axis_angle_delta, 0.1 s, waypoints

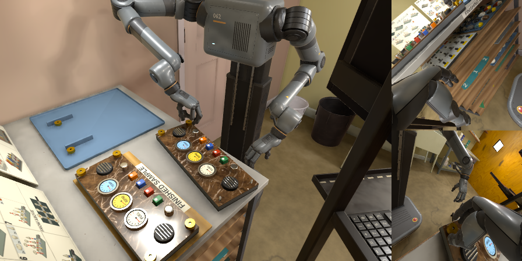R 367 -28 938, 1 1 -100, -32 95 0, 34, tips 16 21 123, 26 72 124, 6 72 125, -13 40 66. L 252 250 782, 0 0 -100, -87 50 0, 80, tips 17 2 123, 28 -94 124, 6 -95 125, -17 -96 121. Base. Camera 1061 502 1533, -65 -46 -60, -59 81 1

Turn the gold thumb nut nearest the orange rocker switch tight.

right position: 0.1 0.1 0.3; rotation: -0.01 -0.01 1.00 37.1; gripper: 3.4; thumb: 0.1 0.0 0.0; index: 0.0 0.0 0.0; middle: 0.0 0.0 0.0; ring: 0.0 0.0 -0.1
left position: 0.0 0.0 0.0; gripper: 8.0; thumb: 0.0 0.0 0.0; index: 0.0 0.0 0.0; middle: 0.0 0.1 0.0; ring: 0.0 0.0 0.0
base: 0.0 0.0 0.0
